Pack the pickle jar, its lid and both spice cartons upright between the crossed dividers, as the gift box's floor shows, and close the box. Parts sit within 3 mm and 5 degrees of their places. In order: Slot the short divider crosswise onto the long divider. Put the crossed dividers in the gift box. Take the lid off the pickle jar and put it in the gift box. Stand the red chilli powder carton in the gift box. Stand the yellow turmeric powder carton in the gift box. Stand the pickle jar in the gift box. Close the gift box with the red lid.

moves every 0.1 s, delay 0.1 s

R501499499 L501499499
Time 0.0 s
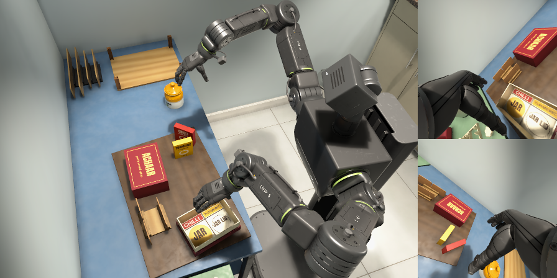C553 R488703468500600500402500482081t513490603i518589604m503590605r489590602l476588586e571671518 L505728363500600500598500518081t513510603i518411604m503410605r489410602l476412586e565667303

B503502494
B511506479
L501500499 B521511461
B527513450
B526513451
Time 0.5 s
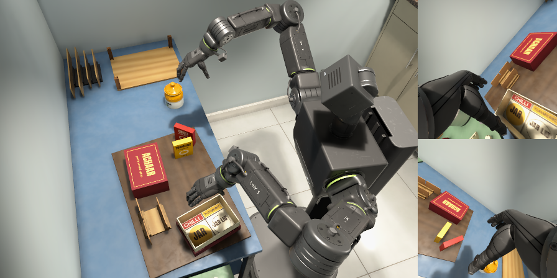C553 R489703475500600500400500491081t513490603i518589604m503590605r489590602l476588586e575671516 L495728369500600500600500509081t513510603i518411604m503410605r489410602l476412586e549667303

R500500499 B519510464
B509505483
hold
L506497501
hold
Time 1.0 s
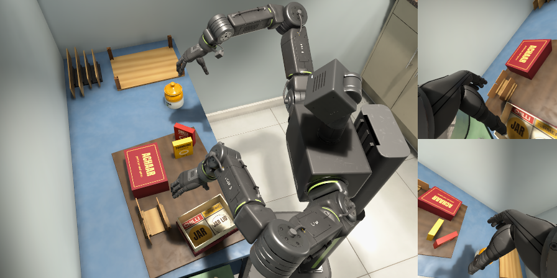C553 R490703480500600500400500498081t513490603i518589604m503590605r489590602l476588586e579672516 L489727374500600500600500502081t513510603i518411604m503410605r489410602l476412586e539666304

hold
hold
hold
hold
hold
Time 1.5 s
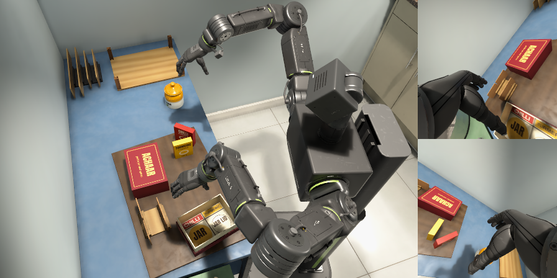C553 R489703480500600500400500498081t513490603i518589604m503590605r489590602l476588586e578671516 L488728374500600500600500502081t513510603i518411604m503410605r489410602l476412586e538667304

hold
L500500499i501500500r500507501l500501501
Lm501500500r500532497l501517506
Li502500500m502500500r501553476l505544499
Lr502547460l506553476
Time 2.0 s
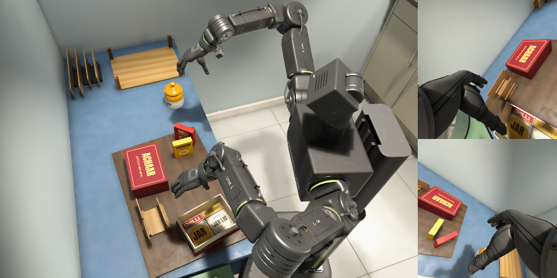C553 R489703480500600500400500498081t513490603i518589604m503590605r489590602l476588586e578671516 L488728374500600500600500502081t513510603i519411604m504410605r490442598l478431592e538667304

Lr501525458l504537460
Lr501505475l501513466
Lr500500492l500499485
Lr501500498l500499496
L498503499500499500500t500495501i500508501m500506500r500500498l501500498
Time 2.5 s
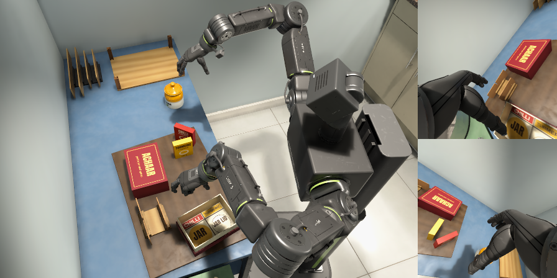C553 R489703480500600500400500498081t513490603i518589604m503590605r489590602l476588586e578671516 L488728374500600500600500502081t513511603i520411604m505410605r491466558l482467552e538667304

L493509500499497500500t500489501i500514501m500511500
L484521501497493499500t500489501i500514501m500512500
L472534502495489499500t500487500i500511500m500512500
L462546503493485499500t500488500i500511500m500512500
L456553503492483499500t500488500i500511500m500512500e463522546
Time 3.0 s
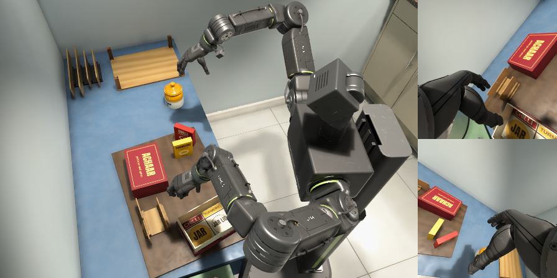C553 R489703480500600500400500498081t513490603i518589604m503590605r489590602l476588586e578671516 L478740374503600494599498516050t513493604i520432606m505429605r491466556l482467551e531670312

L455555503492483499500t500487500i500511500m500512500e464527549
L455554503492483500500t500489500i500512500m500512500
L462548502493485500500t500490500i500506500m500511500
L471537502494488501500t500492500i500506500m500505500
L481524500497492501500t500497500m500504500
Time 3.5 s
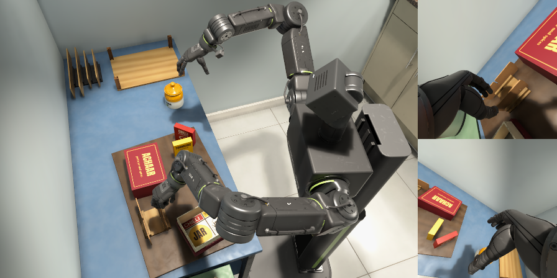C553 R489703480500600500400500498081t513490603i518589604m503590605r489590602l476588586e578671516 L463759375507599485594499535023t513479605i520443606m505444605r491466556l482467551e518682330

L491512500t500501500i500502500m500501500
Lt500495499i500504499m500505499r500500499l500500499
Lt500498500i500500499m500501500r500500499
Lr500499500
Li500498500
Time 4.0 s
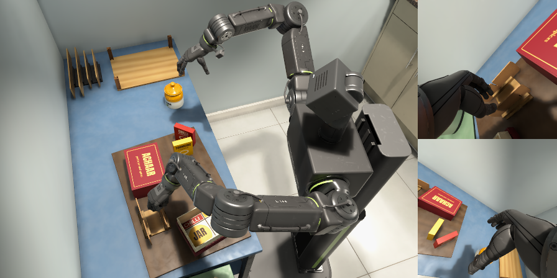C553 R489703480500600500400500498081t513490603i518589604m503590605r489590602l476588586e578671516 L460762375506599484592500539016t513476604i520447605m505446605r492466555l482467550e516685333

hold
hold
L501499498
L502498498r500501500
hold
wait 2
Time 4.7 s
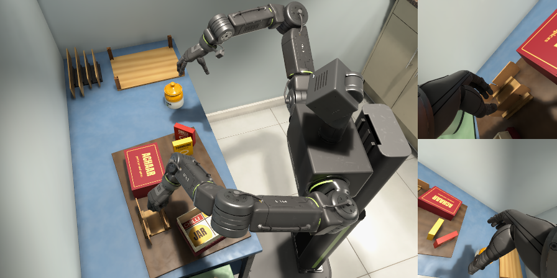C553 R489703480500600500400500498081t513490603i518589604m503590605r489590602l476588586e578671516 L460762375506599484592500539018t513476605i520445605m505446605r492467556l482467550e516685332

L500505499
L500510499499500500500
L499518500
L499523500e495513508
L500525500e495514507
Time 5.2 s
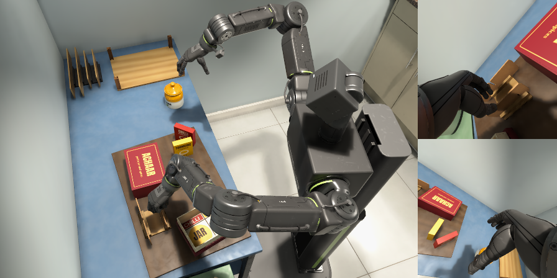C553 R489703480500600500400500498081t513490603i518589604m503590605r489590602l476588586e578671516 L460766375507598483592500539018t513476605i520445605m505446605r492467556l482467550e515688334

L500523500e495514507
L501518499e496511506
L501514499
L501508499
hold
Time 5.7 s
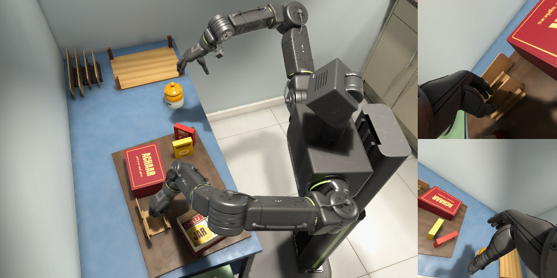C553 R489703480500600500400500498081t513490603i518589604m503590605r489590602l476588586e578671516 L460774376507598483592500539018t513476605i520445605m505446605r492467556l482467550e514692336

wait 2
Lt500497500i500502500m500503500
Lt500494500i500504500m500505500
Lm500505500
Lt500495500i500504500m500505500
Lt500495500i500504500m500505500
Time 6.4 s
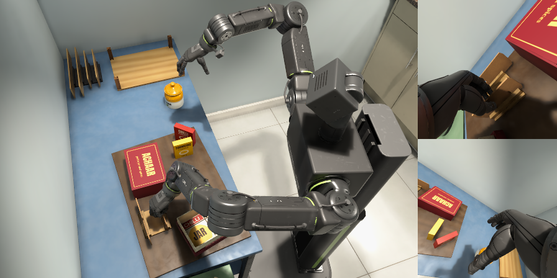C553 R489703480500600500400500498081t513490603i518589604m503590605r489590602l476588586e578671516 L460774376507598483592500539009t513471605i520449605m505450605r492467556l482467550e514692336

Lt500495500i500504500m500505500
Lt500495500i500504500m500506500
Lt500499499i500504500m500501499
Lt500500499i500504500
Lt500496499m500503499
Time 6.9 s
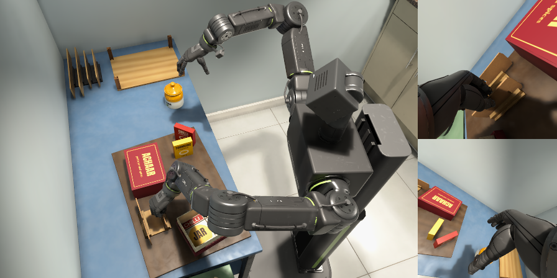C553 R489703480500600500400500498081t513490603i518589604m503590605r489590602l476588586e578671516 L460774376507598483592500538001t513468605i520454605m505455606r492467556l482467550e514692336

Lt500492498i499501499m500505499r500499499
Li499500499m500504499r500500498l500499498
Lr500500497l500500498
L501496499
L501489499r500500498l500500498
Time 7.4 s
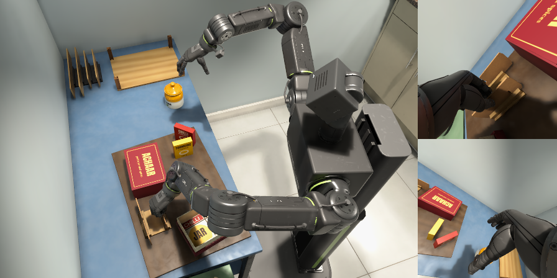C553 R489703480500600500400500498081t513490603i518589604m503590605r489590602l476588586e578671516 L460774376507598483592500538000t513467605i519454605m506455606r492466553l482467548e514692336

L501474499
L501461499500501500500
L499453498500505500500
L496453496500511500500i500502499m499504498r500499499e511475486
L491465494500521501500e510482480
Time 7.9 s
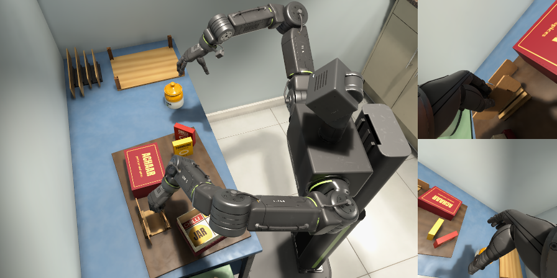C553 R489703480500600500400500498081t513490603i518589604m503590605r489590602l476588586e578671516 L459762375506598483593501536000t513467605i520454605m506455606r492466552l482467546e517684332

L486480492500530501500e509490475
L483491491499536502500
L481497489499539502500
L481499489499540503500
L481500489500541503500
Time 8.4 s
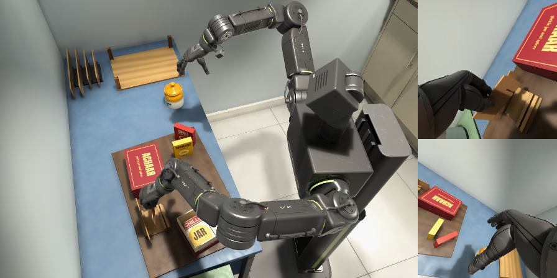C553 R489703480500600500400500498081t513490603i518589604m503590605r489590602l476588586e578671516 L452755372497598481600502492000t513467605i520454605m505455606r492466551l482467546e520683321

L481500489500541502500e504524469
L481500488501541501500e503526473
L480500488501541501500
L479499487501540501500
L479499488501540501500
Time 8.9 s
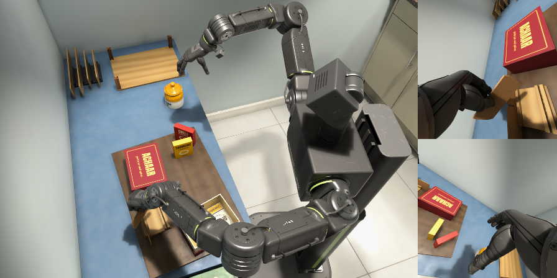C553 R489703480500600500400500498081t513490603i518589604m503590605r489590602l476588586e578671516 L444755368486598487578503438000t513467605i520454605m505455606r492466551l482467546e521693310

L481499488501538501500
L485500491501532501500
L490500494501524501500
L495500497501514501500
L499500498500507501500
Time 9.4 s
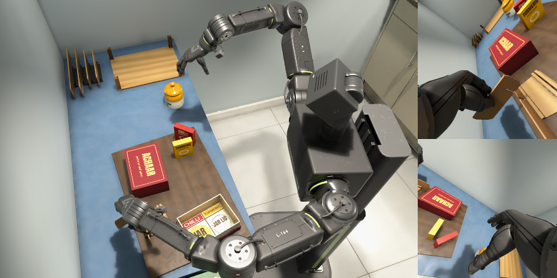C553 R489703480500600500400500498081t513490603i518589604m503590605r489590602l476588586e578671516 L436755365482598496543504410000t513467605i520454605m505455606r492466551l482467546e518706312

hold
hold
hold
L501500499499502500500
L501500499499505501500
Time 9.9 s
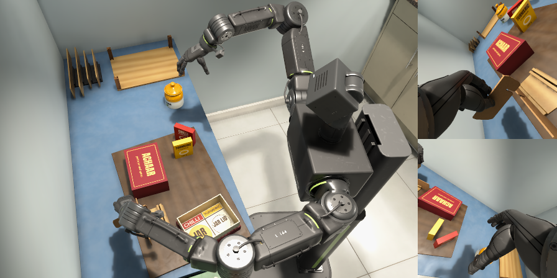C553 R489703480500600500400500498081t513490603i518589604m503590605r489590602l476588586e578671516 L436755365481598496539504408000t513467605i520454605m505455606r492466551l482467546e518707312

L502503499498507501500
L503506499498509501500
L503514499
L502521499499504500500
L501526499
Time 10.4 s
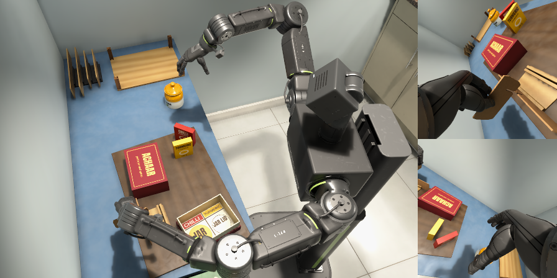C553 R489703480500600500400500498081t513490603i518589604m503590605r489590602l476588586e578671516 L436759365480598496530502405000t513467605i520454605m505455606r492466551l482467546e517710314

L501527500e499513505
L501526500e499512505
L502523500e498511505
L502517499
L501511499
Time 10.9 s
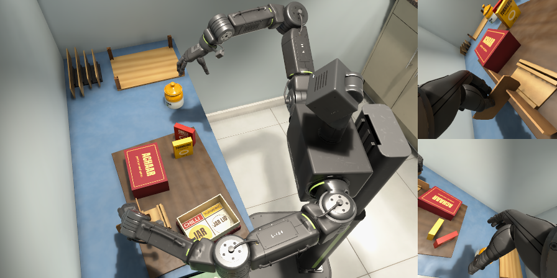C553 R489703480500600500400500498081t513490603i518589604m503590605r489590602l476588586e578671516 L436770365480598496529502404000t513467605i520454605m505455606r492466551l482467546e517715315

hold
hold
hold
hold
Lt500497499m500502499
Lt501500500i500500501m500501500
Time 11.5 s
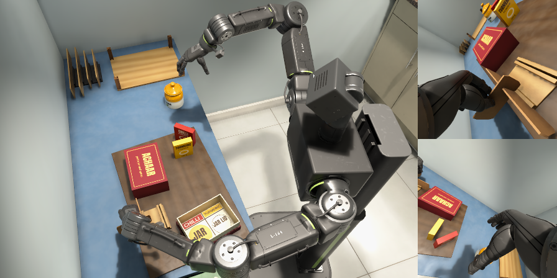C553 R489703480500600500400500498081t513490603i518589604m503590605r489590602l476588586e578671516 L436771365480598496529502404000t513467605i520454605m505455606r492466551l482467546e517715315

Lt500501500i500499500m500499500
Lt500502500i500498500m500498500
Lt500502500i500497500m500497500
Lt500503500i500496500m500497500
Lt500507500i500492500m500492500r500500502l500500501
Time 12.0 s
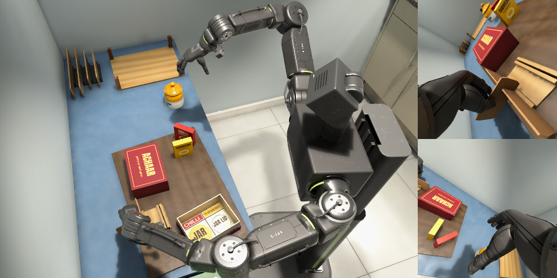C553 R489703480500600500400500498081t513490603i518589604m503590605r489590602l476588586e578671516 L436771365480598496529502404006t513470605i520450605m505452606r492466551l482467546e517715315

Li500495500
Li500497500m500495499
Lr500500502l500500501
Ll500500501
Lr500500502
L502495499l501500501
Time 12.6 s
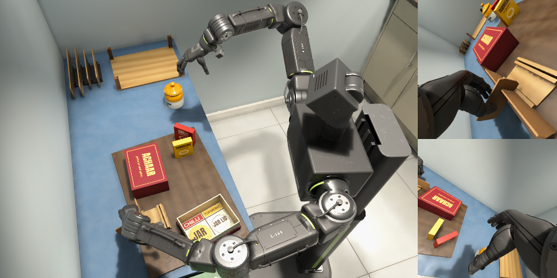C553 R489703480500600500400500498081t513490603i518589604m503590605r489590602l476588586e578671516 L436771365480598496529502404017t513476605i520446605m505446605r492466555l482467548e517715315

L502485499r500501501l501500502
L502474499
L502464500
L501465500
L501476500
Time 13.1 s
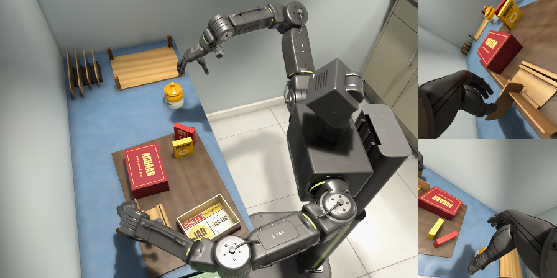C553 R489703480500600500400500498081t513490603i518589604m503590605r489590602l476588586e578671516 L436761365480598496529502404017t513476605i520446605m505446605r492467555l482467550e517711314

hold
hold
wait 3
Rr500499500
Ri501500500m501500500r500483501l501493503
Ri502500500r501456489l503469505
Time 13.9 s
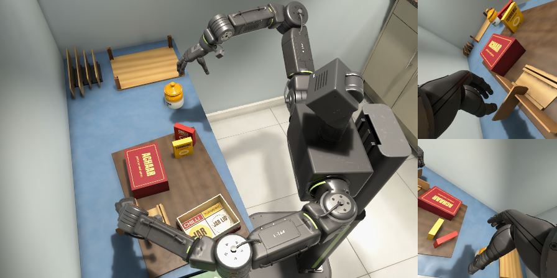C553 R489703480500600500400500498081t513490603i518589604m503590605r489589602l476588586e578671516 L436759365480598496529502404017t513476605i520446605m505446605r492467555l482467550e517710314

Rm502500500r502447464l506449489
Rr502463455l505453465
Rr501486465l504476460
Rl501496474
Rr500500496l500501493
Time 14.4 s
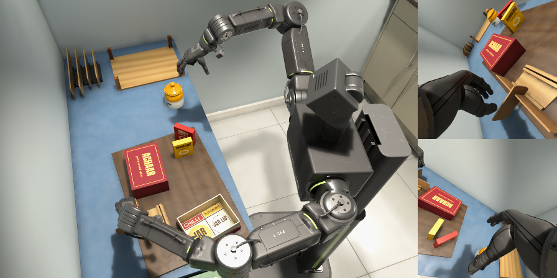C553 R489703480500600500400500498081t513490603i520589604m505590605r491534559l482532555e578671516 L436759365480598496529502404017t513476605i520446605m505446605r492467555l482467550e517710314

Rr500500498l500500498 L502499498
L504497490501496499500
L507493479503491497500e509492483
L513488460505481494500
L518483443506473491500
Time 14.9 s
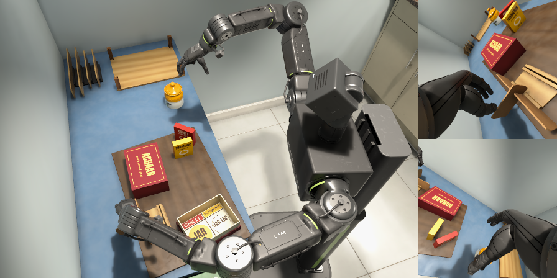C553 R489703480500600500400500498081t513489603i520589604m505590605r491533556l482533551e578671516 L437758361482598496535503406017t513476605i520446605m505446605r492467555l482467550e520707309

L522480430507468489500
L523478425508465488500e536481454
L523478424508465488500
L522479428508466489500
L519483441507472491500
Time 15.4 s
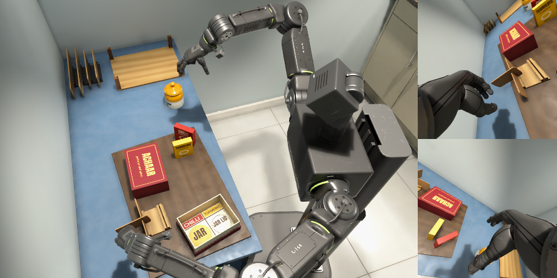C553 R489703480500600500400500498081t513489603i520589604m505590605r491533556l482533551e578671516 L447749330499600503577503436017t513476605i520446605m505446605r492467555l482467550e535700289

L514488457505479493500
L509493475
hold
hold
hold
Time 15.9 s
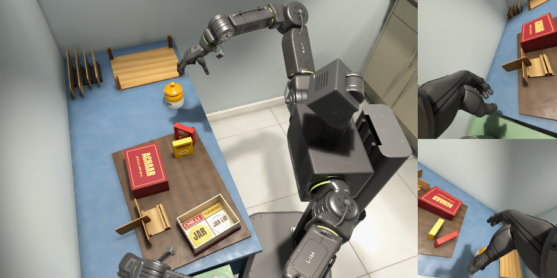C553 R489703480500600500400500498081t513489603i520589604m505590605r491533556l482533551e578671516 L451746319504600508588500452017t513476605i520446605m505446605r492467555l482467550e541699284

hold
hold
hold
hold
L501499501
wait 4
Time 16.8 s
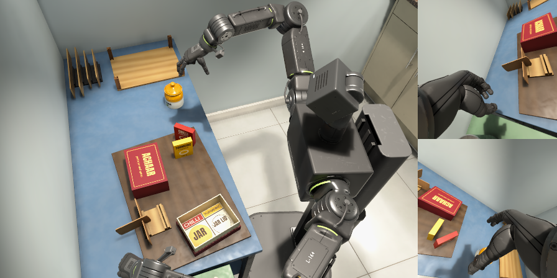C553 R489703480500600500400500498081t513489603i520589604m505590605r491533556l482533551e578671516 L451745319504600508587500452017t513476605i520446605m505446605r492467555l482467550e541699284

R501500502499501500500
R500500509497502501500
R499501518493505502500
R497503529489508504500e508523512
R496508538485511505500e509532515
R493514543481512505500e508544518
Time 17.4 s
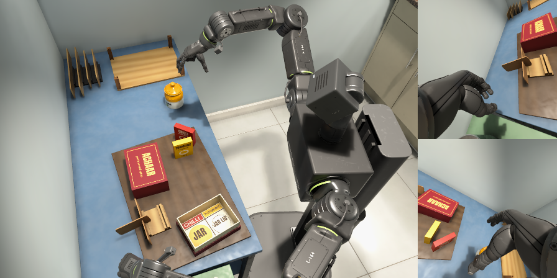C553 R487704487496599489400497506081t513489603i520589604m505590605r491533556l482533551e581678520 L451746319504600508587500451017t513476605i520446605m505446605r492467555l482467550e541699284

R490523544477513505500e503556519
R484534539474512504500e496565517
R476545528471510503500e485572513
R466555510470507502500e472576505
R455560486470503500500e456578495 L501500500
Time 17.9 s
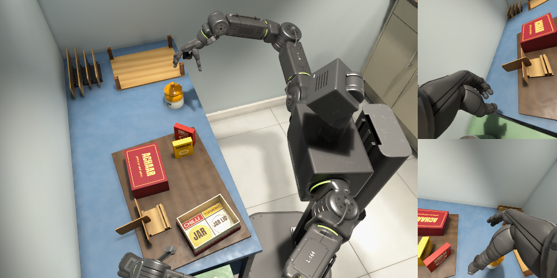C553 R477720500487586450403499523081t513489603i520589604m505590605r491533556l482533551e578705526 L451745319504600508587500452017t513476605i520446605m505446605r492467555l482467550e541699284

R445561458473498498500e442574484
R435554425476491498500e425563471
R431541394482486498500e413547458
R433526367488481498500e406528445
R443513349496478498500e403508433
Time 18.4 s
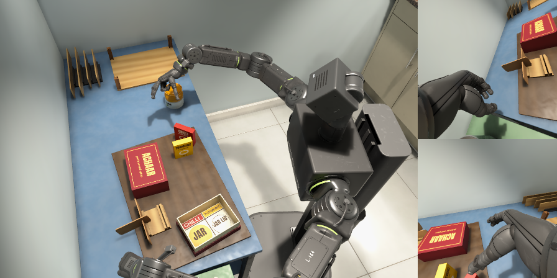C553 R454739470499568427401508509081t513489603i520589604m505590605r491533556l482533551e549730514 L451746319504600507587500452017t513476605i520446605m505446605r492467555l482467550e541699284

R456503340504475499500e408489423
R470496341512475501500e417471416
R484493351519476503500e430457412
R494491368525479506500e444449410
R500490388529482509500e459445412
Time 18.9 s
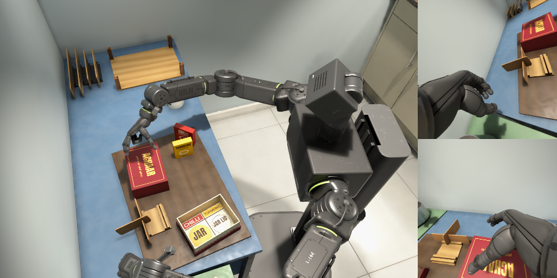C553 R442739403523581446404510474081t513489603i520589604m505590605r491533556l482533551e516719480 L451746319504600508587500452017t513476605i520446605m505446605r492467555l482467550e541699284

R503487408530485512500e474443416
R503483427530488514500e487444422
R502480445528491516500e495450430
R501477459525494516500e502457439
R500478470521496515500e506467450
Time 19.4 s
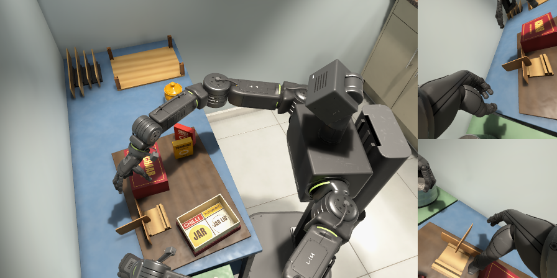C553 R442734378513598483407506463081t513489603i520589604m505590605r491533556l482533551e510697450 L451746319504600508587500452017t513476605i520446605m505446605r492467555l482467550e541699284

R500480479517498513500e508474460
R500484487512499510500e506483471
R500489494507499506500e505490482
R501494498e502497490
R501498500501500501500
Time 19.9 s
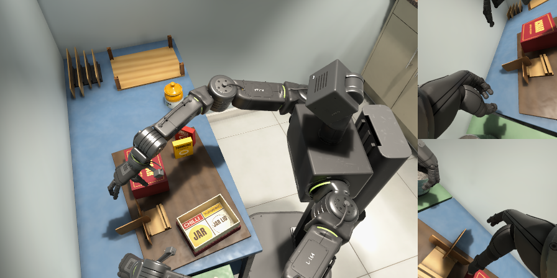C553 R441728372500600500408500461081t513489603i520589604m505590605r491533556l482533551e512689439 L451746319504600508587500452017t513476605i520446605m505446605r492467555l482467550e541699284

hold
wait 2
R502499502
hold
R502502502t500504501i500493501m500496500 L501499501500499500500
R502510502t500510501i500487501m500490500
